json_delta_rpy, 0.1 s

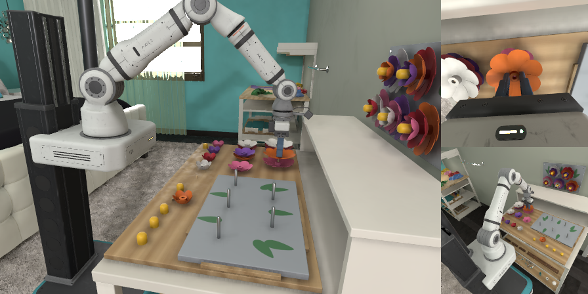R 707 120 823, 0 0 -100, -3 -100 0, 20. Base. Camera 647 -823 1148, -16 94 -32, 99 17 1

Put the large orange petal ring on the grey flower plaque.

{"arm": {"position": {"x": -1.2, "y": -7.2, "z": 16.0}, "rotation": {"roll": -0.1, "pitch": 0.1, "yaw": 0.0}, "grip": 0.09}}
